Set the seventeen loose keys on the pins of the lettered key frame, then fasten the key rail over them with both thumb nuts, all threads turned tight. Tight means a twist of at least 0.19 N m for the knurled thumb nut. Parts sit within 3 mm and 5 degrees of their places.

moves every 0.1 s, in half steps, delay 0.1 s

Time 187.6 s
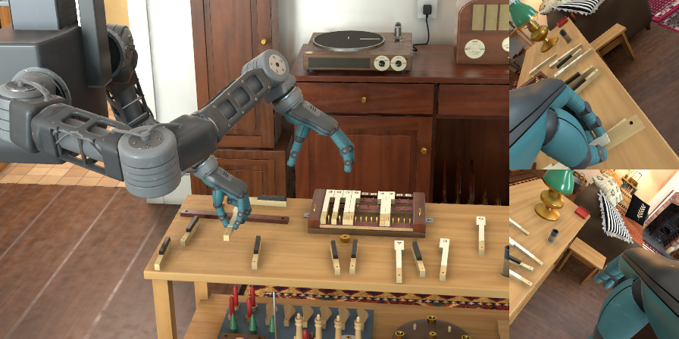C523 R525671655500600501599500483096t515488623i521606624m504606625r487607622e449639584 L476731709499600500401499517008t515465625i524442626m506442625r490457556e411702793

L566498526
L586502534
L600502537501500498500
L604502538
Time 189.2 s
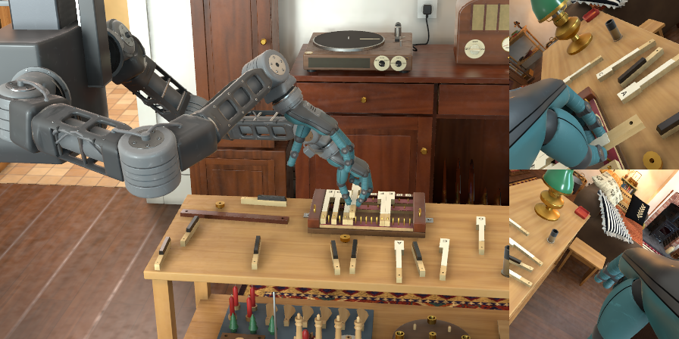C523 R525671655500600501599500483096t515488623i521606624m504606625r487607622e449639584 L555733739502600500401502516008t515465625i524442626m506442625r490457556e449690786

L604502538
L599504539
L586506534501498496500
L566512526
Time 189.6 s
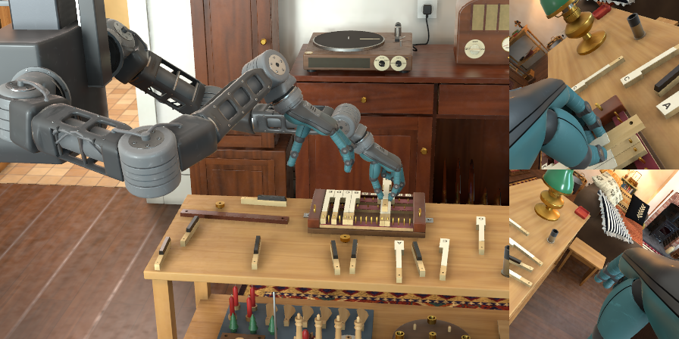C523 R525671655500600501599500483096t515488623i521606624m504606625r487607622e449639584 L576733746502600499401502516008t515465625i524442626m506442625r490457556e463682777

L538524514
L515530506
L502522501
L500508500
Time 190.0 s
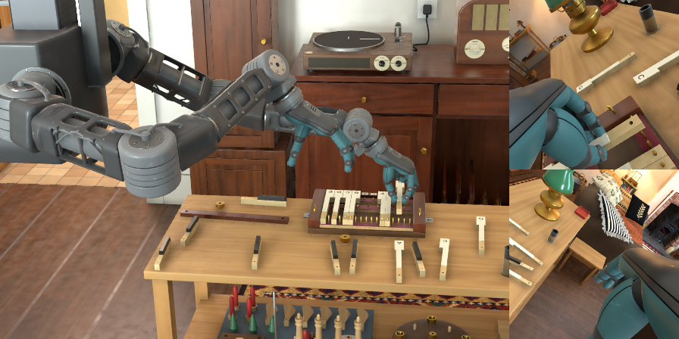C523 R525671655500600501599500483096t515488623i521606624m504606625r487607622e449639584 L583738749503600500401503515008t515465625i524442626m506442625r490457556e470676769

hold
hold
L501506498499500504500
L501514498498500506500
L503512497
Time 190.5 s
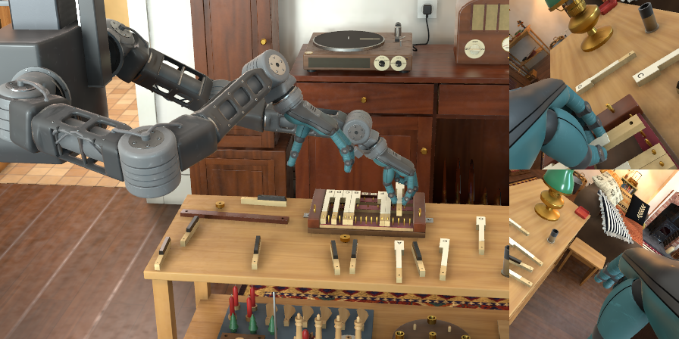C523 R525671655500600501599500483096t515488623i521606624m504606625r487607622e449639584 L583739749502600500401502515008t515465625i524442626m506442625r490457556e471675768

L500508500
L500506500
L500510500
L501510498
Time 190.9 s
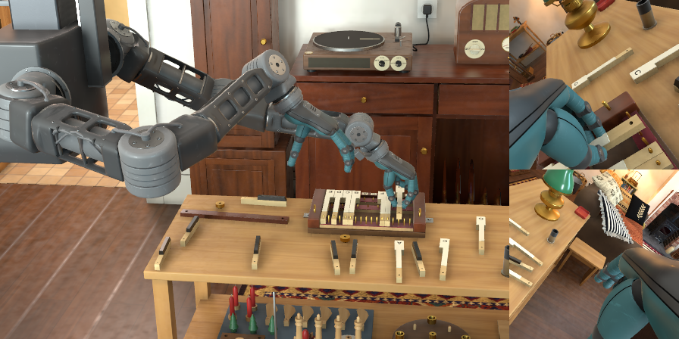C523 R525671655500600501599500483096t515488623i521606624m504606625r487607622e449639584 L583741749500600499401500515008t515465625i524442626m506442625r490457556e472674766

L501512498
hold
L500502500
hold
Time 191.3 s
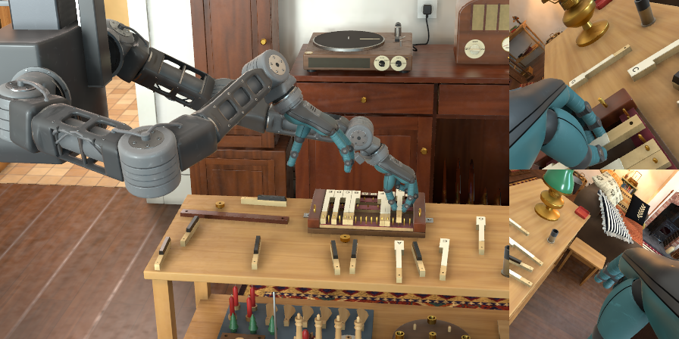C523 R525671655500600501599500483096t515488623i521606624m504606625r487607622e449639584 L583743748500600499401500515008t515465625i524442626m506442625r490457556e472674765

hold
L500502500
L500506500499498502500
L500508500498498501500
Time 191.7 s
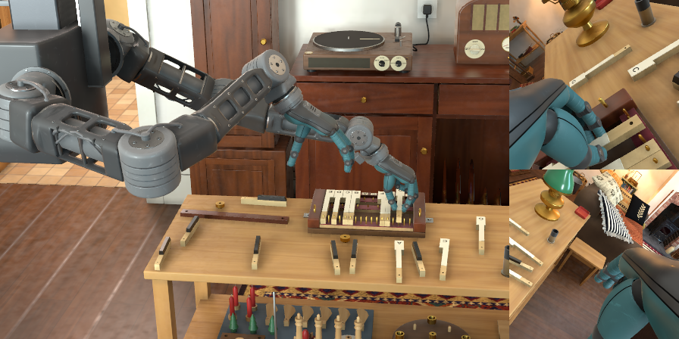C523 R525671655500600501599500483096t515488623i521606624m504606625r487607622e449639584 L583743748500600499401501515008t515465625i524442626m506442625r490457556e472674765

L499508502
L499506502498500499500
L500506500t502488496i499506498m499505498
Lt500496499i500502499m500502499
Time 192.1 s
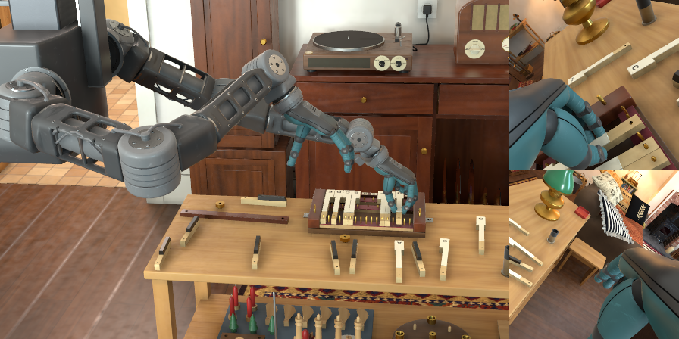C523 R525671655500600501599500483096t515488623i521606624m504606625r487607622e449639584 L583745748500600498401500514008t515465625i524442626m506442625r490457556e473674764

Lt500501500i500499500m500499500
Lt500503500i500497500m500497500
Lt500505500i500495500m500495500
hold
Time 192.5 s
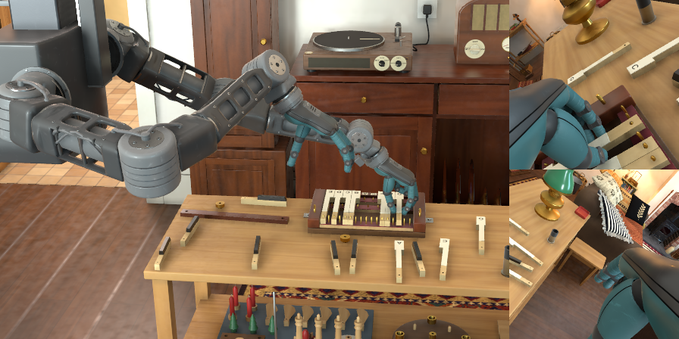C523 R525671655500600501599500483096t515488623i521606624m504606625r487607622e449639584 L583745748500600498401500514012t515467625i524440626m506440625r490457556e473673764

Lm500498500
Lt500504500
hold
Lt500504500
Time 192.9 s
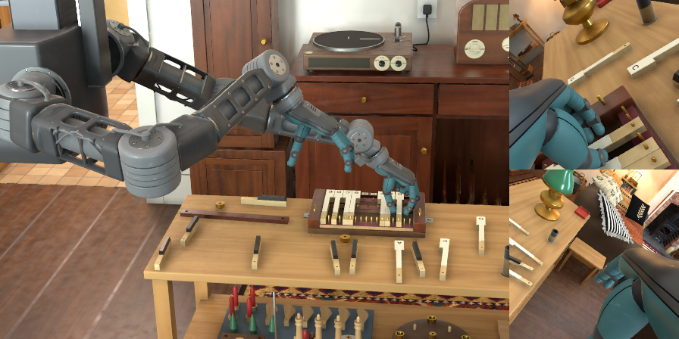C523 R525670655500600501599500483096t515488623i521606624m504606625r487607622e449639584 L583745748500600498401500514017t515469624i524436626m506437625r490457556e473673764

Lt500505501
hold
Lt500506501
L498498501t500506501
L498486501
L498470501t500506501
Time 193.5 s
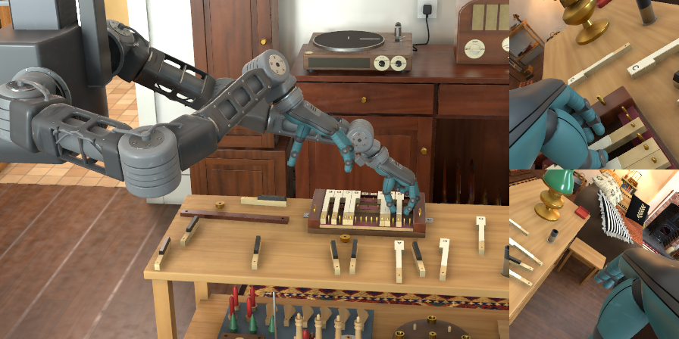C523 R526670655500600501599500483096t515488623i521606624m504606625r487607622e449639584 L583745748500600498401501514018t515469624i524436626m506437625r490457556e473673764

L498454501
L500444500t500499500r500501503
L500450500t500496500r500502506
L500464500r500502508
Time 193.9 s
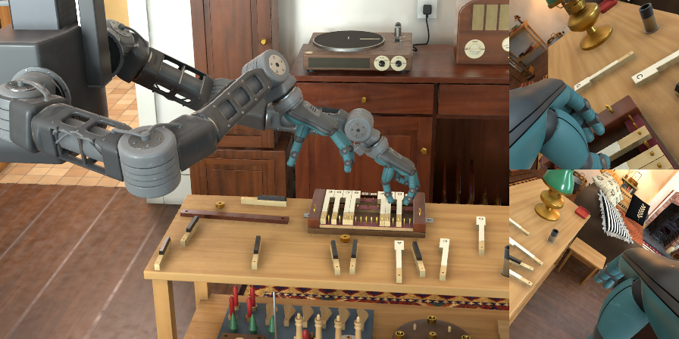C523 R525671655500600501599500483096t515488623i521606624m504606625r487607622e449639584 L583736748500600498401500514023t515475625i524436626m506437625r490457556e471675768

L498482499t500497500
Lr500500504
hold
Lr500500502
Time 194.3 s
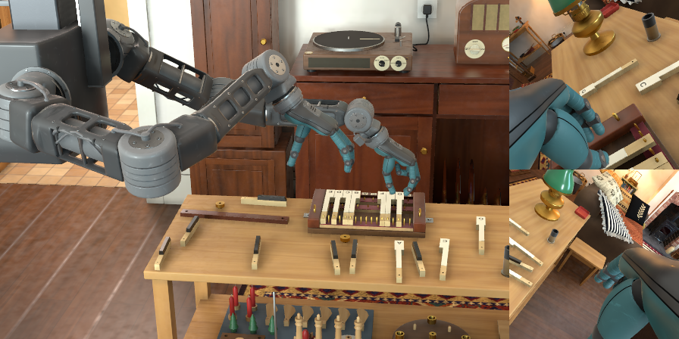C523 R525671655500600501599500483096t515488623i521606624m504606625r487607622e449639584 L583732748500600498401500514019t515471625i524436626m506437625r490459565e471675770

B500500499
B502500492
B507500480
B513500464
B518501450
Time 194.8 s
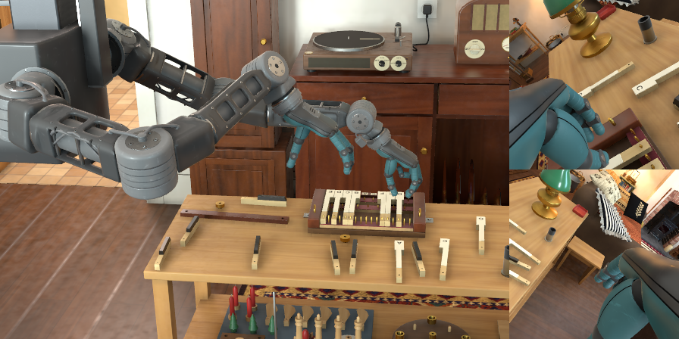C523 R525671652500600501598500481096t515488623i521606624m504606625r487607622e447639583 L585732744500600498401500517019t515471625i524436626m506437625r490459566e474675768

B521502438
B524503431
B526504426
B527505424
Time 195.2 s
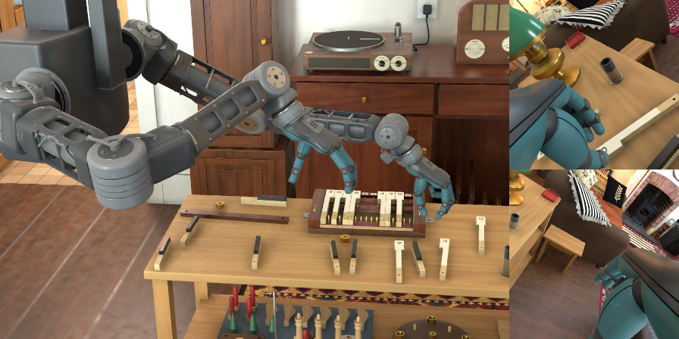C523 R525671628500600501594500465096t515488623i521606624m504606625r487607622e436639573 L599732708499600498406500533019t515471625i524436626m506437625r490459566e493675751

B526506425
B524508430
B520508439
B516507450
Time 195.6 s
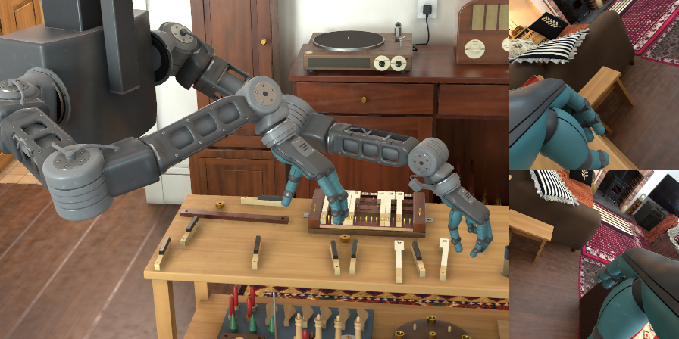C523 R519670599500600501584500446096t515488623i521606624m504606625r487607622e420639564 L608732662499600498415500552019t515471625i524436626m506437625r490459566e514675726

B511505463
B507503478
hold
hold
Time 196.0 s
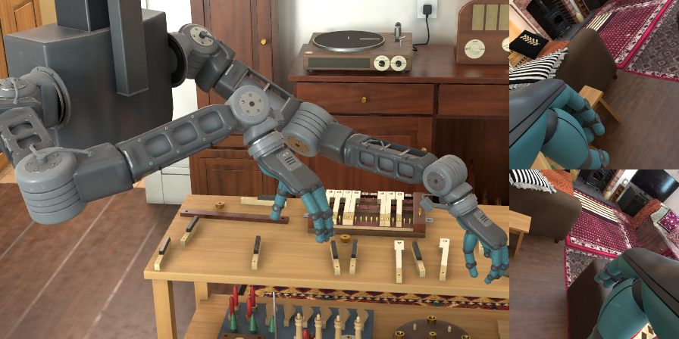C523 R513670585500600501577500436096t515488623i521606624m504606625r487607622e411639562 L609731637499600498421500562019t515471625i524436626m506437625r490459566e523675712

hold
hold
hold
hold
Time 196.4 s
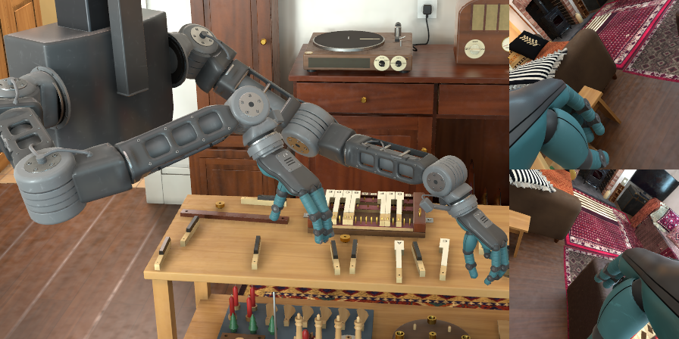C523 R513671585500600501577500436096t515488623i521606624m504606625r487607622e412639562 L609732638499600498421500562019t515471625i524436626m506437625r490459566e523675712

hold
hold
L498500516500496500500t500501500i500499500m500499500
L494502536500492500500
